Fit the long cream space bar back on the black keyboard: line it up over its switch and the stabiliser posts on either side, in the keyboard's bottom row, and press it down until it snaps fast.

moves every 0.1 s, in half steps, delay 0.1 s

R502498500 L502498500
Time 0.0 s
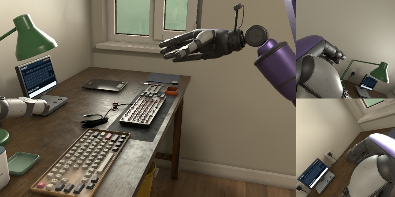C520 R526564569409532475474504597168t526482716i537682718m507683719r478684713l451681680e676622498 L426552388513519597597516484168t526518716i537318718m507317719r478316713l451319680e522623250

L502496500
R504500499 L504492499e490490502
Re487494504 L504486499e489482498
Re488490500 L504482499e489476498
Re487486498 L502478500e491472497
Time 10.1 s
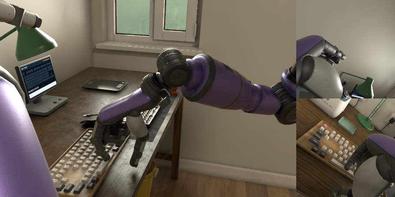C520 R481629463500600500403500522039t527535716i526626712m511576627r483570612l463569601e625592498 L426512388513519597597516484168t526518716i537318718m507317719r478316713l451319680e521579243

hold
hold
R506494497502502500500
R508490497
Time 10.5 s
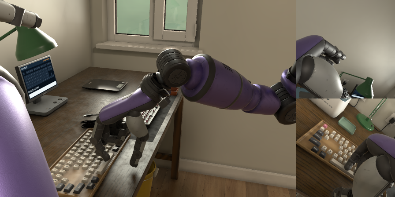C520 R481629463500600500403500522040t527535716i526626712m511576627r483570612l463569601e625592498 L426512388513519597597516484168t526518716i537318718m507317719r478316713l451319680e521579243

R513492496
R517498495
R514502497
R506504499
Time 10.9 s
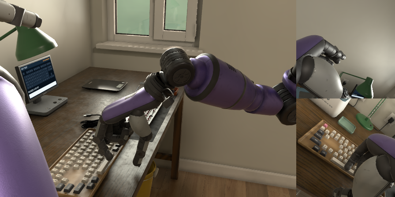C520 R484628462500600501403500523040t527535716i526626712m511576627r483570612l463569601e626592498 L426512388513519597597516484168t526518716i537318718m507317719r478316713l451319680e521579243

R502508500
R502508500
R500504500
R494500501
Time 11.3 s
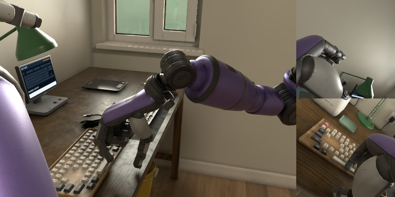C520 R484630462500600501403500523040t527535716i526626712m511576627r483570612l463569601e627592498 L426512388513519597597516484168t526518716i537318718m507317719r478316713l451319680e521579243

R486500503
R481500506
R481500506
R484496503
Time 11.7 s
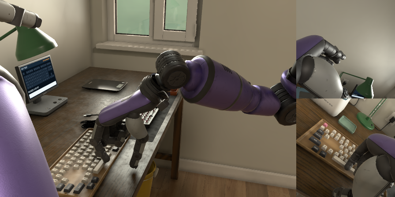C520 R480630463501600501403500523040t527535716i526626712m511576627r483570612l463569601e624592497 L426512388513519597597516484168t526518716i537318718m507317719r478316713l451319680e521579243

R492494501
R498490500
R502484500
R502478500500500502500t500503494i502494486m500500503r500500503l501499503
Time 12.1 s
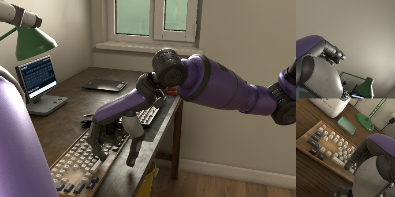C520 R478629463501600500403500523040t527535716i526626712m511576627r483570612l463569601e622592497 L426512388513519597597516484168t526518716i537318718m507317719r478316713l451319680e521579243

R496484501t502508490i503489486
R488492500500502500500t501510483i502490490
R480498500500504500500t501510486i501490498l500500501
R476498500500504502500t501507491i501488500
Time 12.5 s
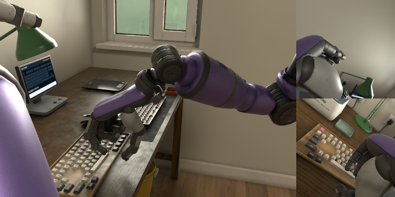C520 R476626463500600500403500524023t528546702i529615698m511576629r483570615l463568604e620592497 L426512388513519597597516484168t526518716i537318718m507317719r478316713l451319680e521579243

R474498501500506502500t501505497i501494500
R474496501500506502500t501505499i501495499
R474500501502504502500t500505499i500497499
R476504500502504502500t500504500
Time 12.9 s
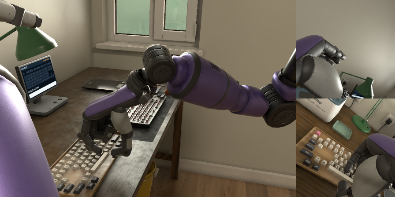C520 R470626464500600500404500528013t529552696i531607698m511576629r483570615l463568604e614593494 L426512388512519597597516484168t526518716i537318718m507317719r478316713l451319680e521579243

R480508500501506504500t500507500
R486512499t500501500i500499500m500501499r500500499l501500499
R494512499500502502500t500502500i501499500m499501501r499500500l501500500
R500508500500502502500t500499500m499500500l501500499
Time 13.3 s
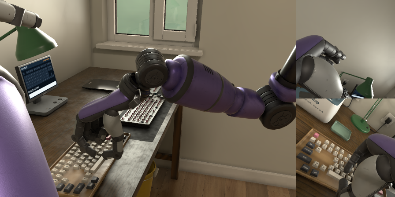C520 R465629463499600501405499531007t529557696i530606698m511576629r483570615l463568604e610593491 L426512388513519597597516484168t526518716i537318718m507317719r478316713l451319680e521579243

R502504500m499500499r500500499
Rt500501500m500500501r500501500
Rt500501500m500500499r500500499
Rm500500501r500500501
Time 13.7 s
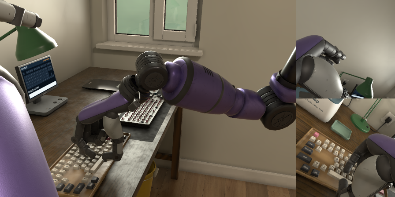C520 R465630463498600501405498532007t529557696i531605698m510576629r483570615l463568604e611594490 L426512388513519597597516484168t526518716i537318718m507317719r478316713l451319680e521579243

Rt500502499i500498499m500500499r500500499
R504506499t500504499i500496498m500500497r500501496l500501497
R504514499t500505498i501494497m500500494r500500495l501501495
R504516499t500504499i501495498m500500494r500500495
